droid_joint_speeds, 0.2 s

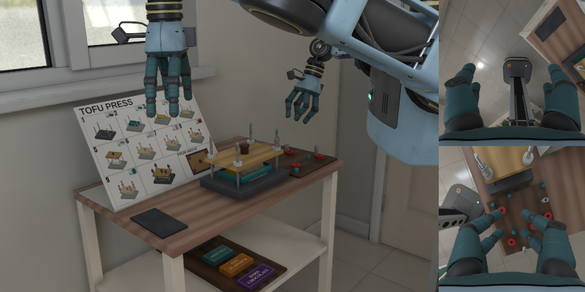R joints 91 141 -95 121 -74 72 -145, 228 -513 168, 33 21 -92, 53 -85 0, 28, tips 19 -22 131, 19 22 131, -19 22 131, -19 -22 131. L joints 119 24 -99 80 -65 97 -35, 495 86 347, 0 0 -100, 0 -100 0, 112, tips 19 66 131, 19 -66 131, -19 -66 131, -19 66 131. Torso joints 689. Base. Camera 335 778 489, 11 -95 -31, -99 -10 -3

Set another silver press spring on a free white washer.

[0.05, 0.08, -0.42, -0.49, -0.10, -0.34, -0.14, 0.75, 0.000, 0.000, 0.000, 0.000, 0.000, 0.000, 0.000, 0.000, 0.000, 0.000, 0.000, 0.000, -0.03, 0.00, 0.05, -0.01, -0.03, 0.03, 0.01, 0.00, 0.000, 0.000, 0.000, 0.000, 0.000, 0.000, 0.000, 0.000, 0.000, 0.000, 0.000, 0.000, -0.004, 0.000, 0.000, 0.00]
